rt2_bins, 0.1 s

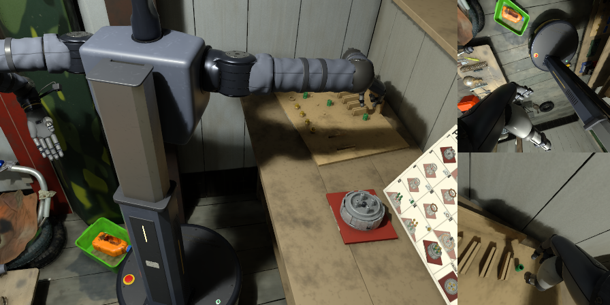R 516 -633 892, -1 0 -100, 23 -97 -1, 17, tips 15 24 124, 15 69 126, 6 43 74, -10 40 66, -21 39 60. L 12 376 912, -63 -77 -9, -1 -11 99, 96, tips 15 12 123, 21 -106 124, 4 -106 125, -13 -107 122, -28 -104 102. Base. Camera -802 -437 1798, 70 19 -69, 25 -97 -1

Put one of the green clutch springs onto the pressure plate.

0 129 128 126 129 128 129 210 128 128 128 128 128 128 128 128 128 128 128 128 128 128 128 128 128 128 128 128 128 0 128 128 128 128 128 128 128 128 128 128 128 128 128 128 128 128 128 128
